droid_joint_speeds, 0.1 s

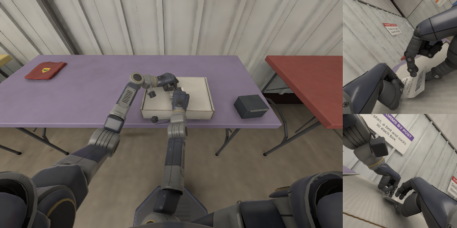R joints 87 -51 -82 95 111 -4 -157, 581 -28 101, 80 -3 -60, 59 -11 80, 13, tips 15 33 124, 24 61 125, 6 61 126, -10 40 66, -21 39 60. L joints 7 52 -28 51 83 -57 -66, 663 -26 83, 24 -50 -83, -35 75 -56, 0, tips 21 -44 80, 17 -48 124, 6 -44 74, -10 -40 66, -22 -39 60. Torso joints 450. Base. Camera 106 2 559, 61 0 -79, 0 -100 0

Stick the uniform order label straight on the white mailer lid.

[0.19, 0.55, -0.89, 0.11, 0.50, 1.23, -0.07, 0.86, 0.005, -0.010, 0.000, 0.000, 0.000, 0.000, 0.000, 0.000, 0.000, 0.000, 0.000, 0.000, 0.000, 0.000, 0.000, 0.00, 0.00, 0.00, 0.00, 0.00, 0.00, -0.01, 1.00, 0.000, 0.000, 0.000, 0.000, 0.000, 0.000, 0.000, 0.000, 0.000, 0.000, 0.000, 0.000, 0.000, 0.000, 0.000, 0.002, 0.000, 0.000, 0.00]
